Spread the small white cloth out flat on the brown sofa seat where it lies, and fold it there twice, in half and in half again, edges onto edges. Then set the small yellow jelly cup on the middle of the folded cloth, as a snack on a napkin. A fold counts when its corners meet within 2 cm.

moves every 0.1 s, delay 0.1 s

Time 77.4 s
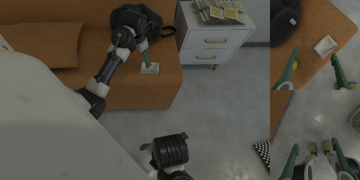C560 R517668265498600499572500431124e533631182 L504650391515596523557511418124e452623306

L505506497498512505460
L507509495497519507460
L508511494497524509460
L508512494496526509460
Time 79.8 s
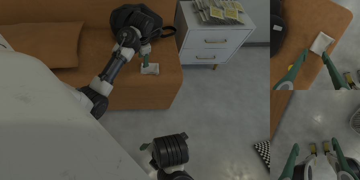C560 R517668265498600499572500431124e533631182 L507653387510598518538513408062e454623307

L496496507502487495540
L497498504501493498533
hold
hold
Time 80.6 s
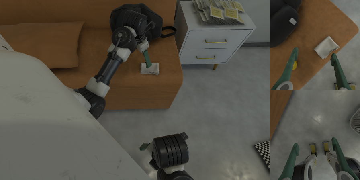C560 R517668265498600499572500431124e532631182 L503651391514596523560510421124e451624307

L454507514496471498500
L450507514496469498500
L452507513496471498500
L461506511496476498500
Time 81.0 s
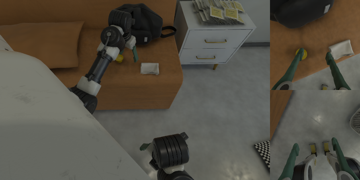C560 R517668265498600499572500431124e533631182 L484654397508597522587504451085e443624308

L472504508497483499500
L486502504499491500500
hold
L500500500
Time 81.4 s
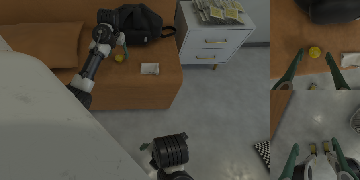C560 R517668265498600499572500431124e533631182 L472656400505598520597500475085e438624310

hold
L500501500500500500496
L501509501
L502517501
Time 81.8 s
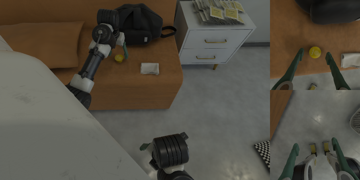C560 R517668265498600499572500431124e533631182 L472656401505598520597500476082e438624310

L502520501
L501517501
L500510500
hold
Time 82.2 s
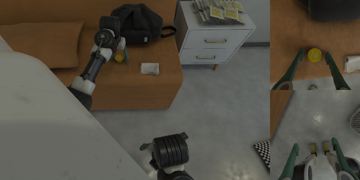C560 R517668265498600499572500431124e533631182 L472664401505598519597500476081e439625309

hold
L500500500500500500461
hold
hold
hold
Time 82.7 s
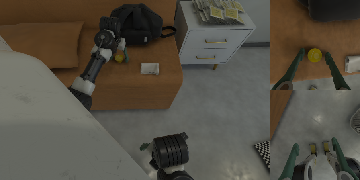C560 R517668265498600499572500431124e533631182 L472664401505598520597500476076e439625308

hold
hold
hold
hold
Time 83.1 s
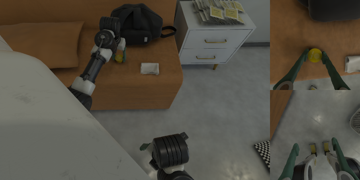C560 R517668265498600499572500431124e533631182 L472664401505598520597500476046e439625308

L501488500
L504477499
L518476494
L533483489
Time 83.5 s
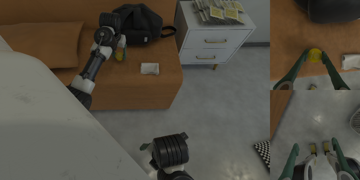C560 R517668265498600499572500431124e533631182 L474658400505598520597500476046e439624310

L543491486
L546497484
L549500483
L549500484
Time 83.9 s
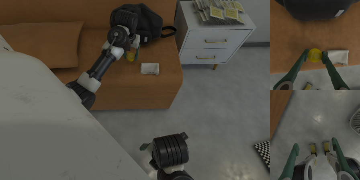C560 R517668265498600499572500431124e533631182 L492655394504598520597501476046e442623313

L549500484
L546500485
L537500488
L525500491
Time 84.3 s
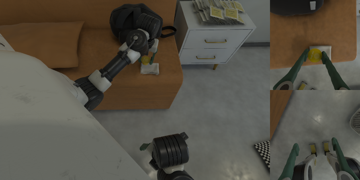C560 R517668265498600499572500431124e533631182 L513655388504598520597501476046e450620315

L513500495
hold
hold
hold
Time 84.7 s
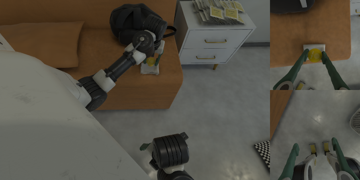C560 R517668265498600499572500431124e533631182 L518655386505598520597500476046e453619315

L500507500
L500514500
L500516500
L500513500
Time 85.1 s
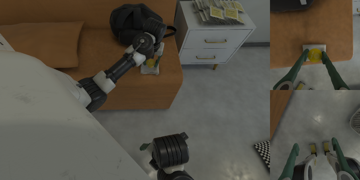C560 R517668265498600499572500431124e533631182 L518659386505598519597500476046e453620314

L500511499
L500510500501500500524
L500506500
L500502500500500500500
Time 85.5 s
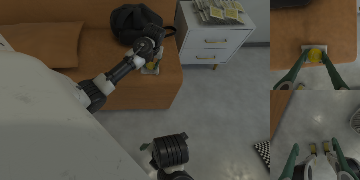C560 R517668265498600499572500431124e533631182 L517664386504598520597501476046e453621313

L500500500
hold
hold
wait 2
L500488500
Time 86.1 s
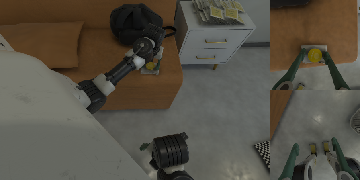C560 R517668265498600499572500431124e533631182 L518664386505598520597500476071e453621313

L499476499501500499540
L494468493504500497540
L487466485507500494540
L482467478510500492540
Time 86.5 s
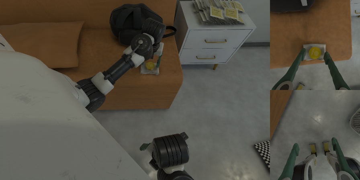C560 R517668265498600499572500431124e532631182 L516655384507597523597499476071e450621313

L481471474512500491540
L483477478510500492533
L488484484507500494500
L494493492
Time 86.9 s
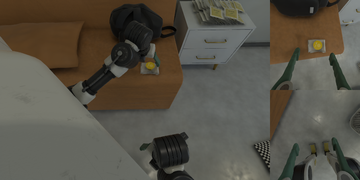C560 R517668265498600499572500431124e533631182 L509642375519591538596491475119e433626307

hold
L500500500
hold
hold
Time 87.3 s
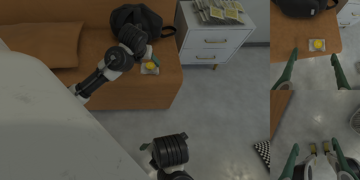C560 R517668265498600499572500431124e533631182 L507640373521589540596489475124e429626305

hold
hold
hold
hold
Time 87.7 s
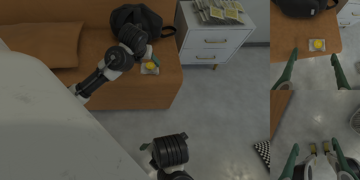C560 R517668265498600499572500431124e533631182 L507640373521589540596489475124e429626306

hold
hold
hold
